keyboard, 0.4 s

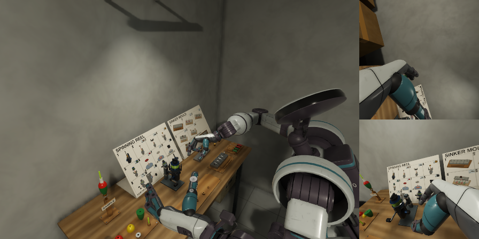R 73 658 933, -47 69 -56, -77 -1 64, 33, tips 21 20 153, 22 95 155, 9 53 90. L -33 408 436, -14 -12 98, 97 -24 11, 119, tips 21 14 152, 30 -130 154, 6 -130 154. Base. Camera 817, -1 41 91, 100 3 0

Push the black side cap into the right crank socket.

R> d6 r5 w2 z5 thumb 0 1 0 middle 0 2 2
